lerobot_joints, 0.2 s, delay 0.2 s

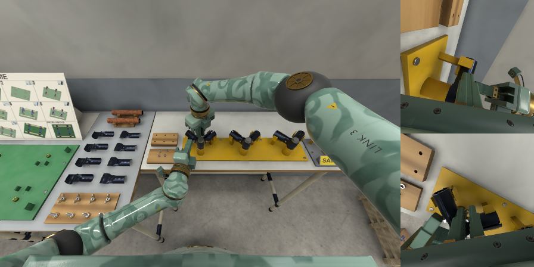R joints 93 -5 -123 51 -91 76 -9, 539 0 84, 0 -1 -100, 64 -77 1, 9. L joints 19 19 -61 96 -50 -56 22, 497 45 79, 98 -18 -8, 10 9 99, 0. Torso joints 402. Base. Head 0 50. Camera 123 0 585, 64 0 -77, 0 -100 0
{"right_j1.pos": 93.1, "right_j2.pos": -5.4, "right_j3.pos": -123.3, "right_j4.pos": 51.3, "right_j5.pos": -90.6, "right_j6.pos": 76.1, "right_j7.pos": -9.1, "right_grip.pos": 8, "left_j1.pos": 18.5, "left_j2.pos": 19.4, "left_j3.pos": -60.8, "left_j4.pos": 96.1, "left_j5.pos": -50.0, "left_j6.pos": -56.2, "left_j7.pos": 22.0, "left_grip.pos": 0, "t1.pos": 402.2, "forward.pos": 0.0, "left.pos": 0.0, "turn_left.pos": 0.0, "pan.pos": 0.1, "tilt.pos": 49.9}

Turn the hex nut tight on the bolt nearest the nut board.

{"right_j1.pos": 92.9, "right_j2.pos": -5.6, "right_j3.pos": -123.0, "right_j4.pos": 51.2, "right_j5.pos": -90.2, "right_j6.pos": 76.3, "right_j7.pos": -9.3, "right_grip.pos": 0, "left_j1.pos": 18.1, "left_j2.pos": 18.4, "left_j3.pos": -61.3, "left_j4.pos": 93.2, "left_j5.pos": -53.3, "left_j6.pos": -55.6, "left_j7.pos": 25.1, "left_grip.pos": 0, "t1.pos": 402.2, "forward.pos": 0.0, "left.pos": 0.0, "turn_left.pos": 0.0, "pan.pos": 0.1, "tilt.pos": 49.9}
